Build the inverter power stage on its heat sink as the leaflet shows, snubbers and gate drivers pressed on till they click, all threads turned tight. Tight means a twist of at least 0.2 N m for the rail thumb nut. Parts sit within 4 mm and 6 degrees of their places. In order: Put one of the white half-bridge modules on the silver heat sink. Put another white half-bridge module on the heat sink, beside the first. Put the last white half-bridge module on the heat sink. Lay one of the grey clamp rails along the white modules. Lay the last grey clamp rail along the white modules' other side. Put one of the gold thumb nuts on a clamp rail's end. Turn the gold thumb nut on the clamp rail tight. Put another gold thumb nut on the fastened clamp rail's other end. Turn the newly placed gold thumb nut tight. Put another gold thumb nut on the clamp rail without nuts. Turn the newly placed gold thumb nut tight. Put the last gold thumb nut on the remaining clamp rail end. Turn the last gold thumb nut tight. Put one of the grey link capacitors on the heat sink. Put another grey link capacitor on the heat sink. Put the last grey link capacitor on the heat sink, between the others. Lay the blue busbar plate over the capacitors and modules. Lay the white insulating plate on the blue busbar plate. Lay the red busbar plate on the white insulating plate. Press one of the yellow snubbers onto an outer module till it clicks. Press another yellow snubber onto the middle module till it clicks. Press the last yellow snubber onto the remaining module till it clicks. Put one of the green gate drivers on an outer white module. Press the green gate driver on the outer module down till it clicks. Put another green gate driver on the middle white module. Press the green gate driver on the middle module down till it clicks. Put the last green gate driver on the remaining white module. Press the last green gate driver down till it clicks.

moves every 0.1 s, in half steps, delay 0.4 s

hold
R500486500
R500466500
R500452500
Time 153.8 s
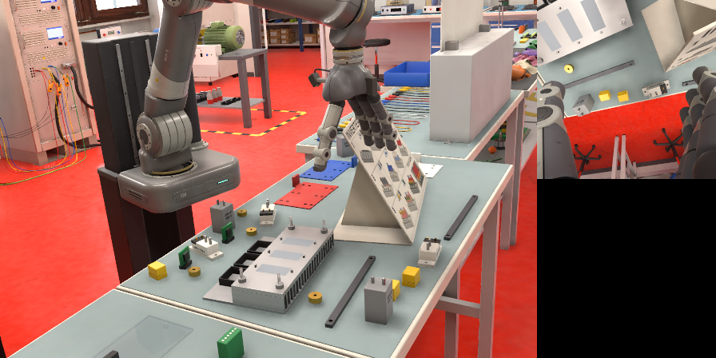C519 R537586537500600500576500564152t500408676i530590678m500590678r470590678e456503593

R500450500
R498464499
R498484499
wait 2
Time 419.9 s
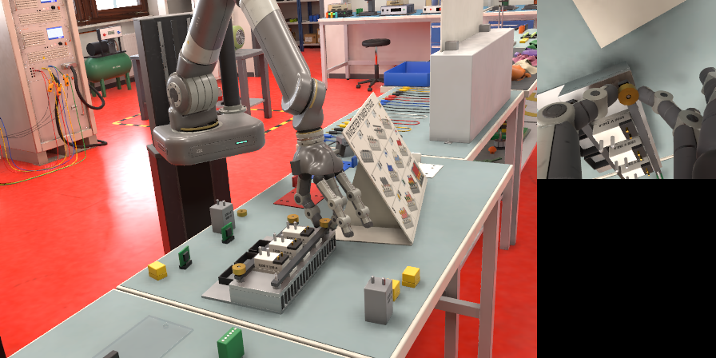C519 R522630550512599490577484438023t500477674i530598676m500524678r470596676e474492615

Rt500528486i500492505m500456475r500492505
Rt500529486m500456475r500492505
Ri500492505r500493505
Ri500492505r500492505
Ri500492505r500494504
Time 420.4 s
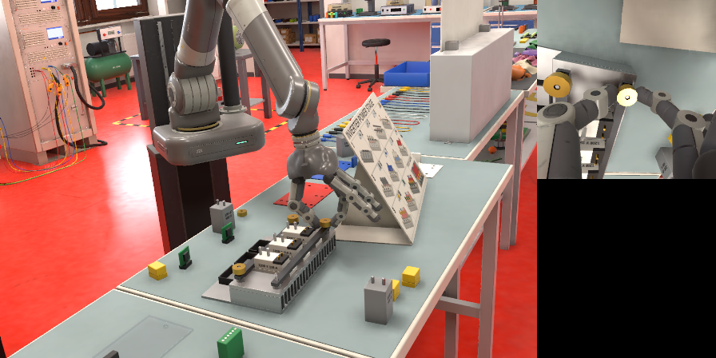C519 R522630550516599496595484474018t500478674i530612666m500520677r470613666e469493610

Ri500494503r500498501
R500498500500510500500
R500498500500532500500
R500500500500548500500i500497501r500499500
R499500502498552499500
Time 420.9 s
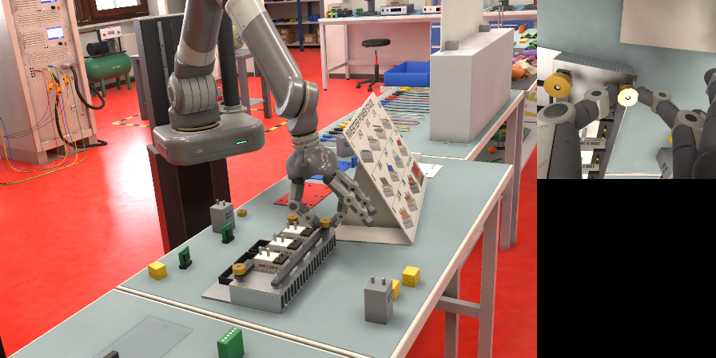C519 R522630550516599496595484474018t500479674i530600674m500521677r470601674e469493610

R499498502497552501500r500498501
R500498500499552502500r500496502
R500500500500552500500
R500498500498552499500
R500498500499542502500
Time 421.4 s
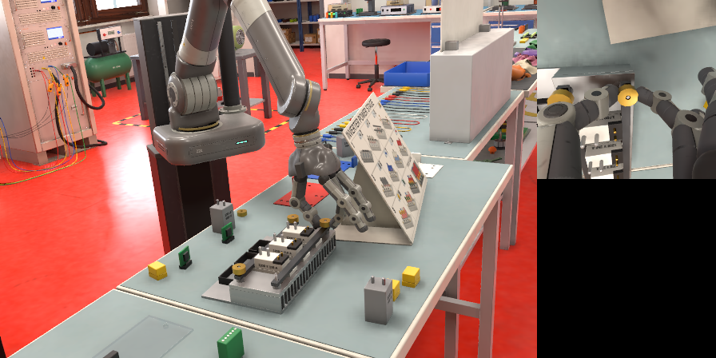C519 R522630550513599490579484442018t500479674i530595676m500521677r470601674e475492616

R500498500499520502500
hold
hold
R498500499500498500500t500516494m500473489r500499500
R498500499500490500500t500501499m500497499r500499500
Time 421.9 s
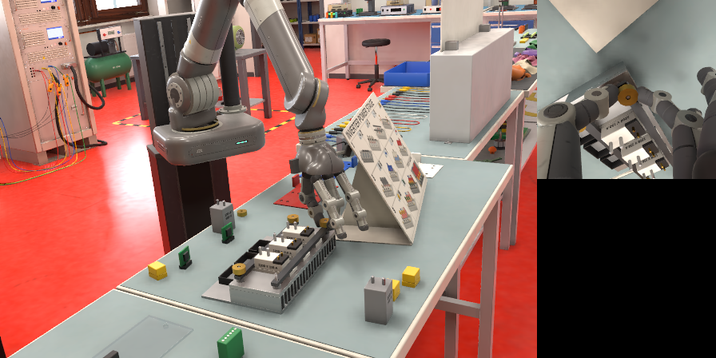C519 R522630550507599485547484413018t500479674i530595676m500521677r470597676e482492621

R497500498501460498500t500499500m500501500r500501500
R497500498501428498500t500501500m500499500r500501500
R497500498501414498500t500499500m500500499
R498500499501412498500m500499500
R500500500500430500500t500506499i500527483m500484495r500525483e473506472
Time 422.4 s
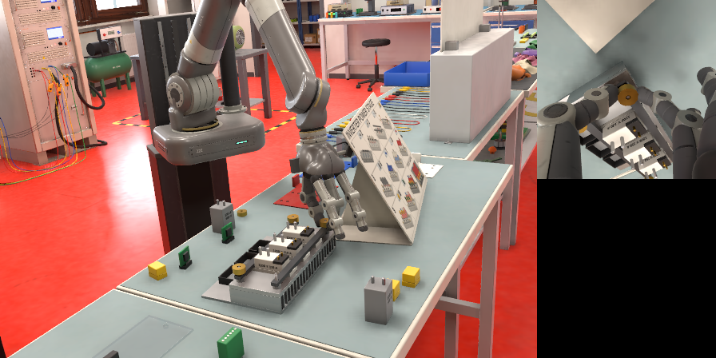C519 R522630550508599486554484417021t500478674i530595676m500522678r470596676e479492619

R500500500500464500500t500519493i500522487m500466485r500519488
Rt500529487i500508495m500453473r500506496
R499500502i500492505m500456474r500492505
Rt500529486i500492505m500455474
Ri500492505r500492505
